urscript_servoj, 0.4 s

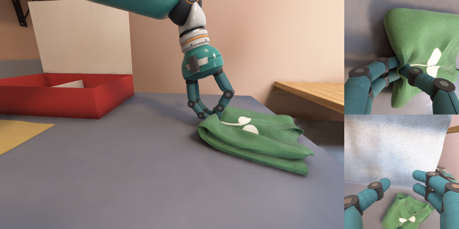R joints 130 81 -104 88 -69 84 19, 545 -345 964, -1 0 -100, -98 -17 0, 34, tips 0 -26 146, 12 25 147, -12 25 147. L joints 110 39 -84 80 -70 66 -52, 520 -39 837, -14 -34 -93, -35 -86 37, 0, tips 0 6 142, 12 -8 145, -12 -8 146. Torso joints 401. Base. Head 8 22. Camera 190 13 966, 92 13 -37, 14 -99 0
servoj([2.2693, 1.4210, -1.8100, 1.5379, -1.2033, 1.4646, 0.3399]) # right
rq_move(187) # right
set_thumb([0.000, -0.026, 0.146]) # right
set_index([0.012, 0.025, 0.147]) # right
set_middle([-0.012, 0.025, 0.147]) # right
servoj([1.9183, 0.6840, -1.4598, 1.4004, -1.2252, 1.1577, -0.9116]) # left
rq_move(255) # left
set_thumb([0.000, 0.006, 0.142]) # left
set_index([0.012, -0.008, 0.145]) # left
set_middle([-0.012, -0.008, 0.146]) # left
set_torso([0.401])
set_base([0.000, 0.000, 0.0000])
set_head([0.1380, 0.3838])

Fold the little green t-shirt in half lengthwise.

rq_move(188) # right
servoj([1.9281, 0.7101, -1.4069, 1.4091, -1.1717, 1.1777, -0.9258]) # left
set_thumb([0.000, -0.010, 0.133]) # left
set_index([0.012, 0.007, 0.138]) # left
set_middle([-0.012, 0.007, 0.139]) # left
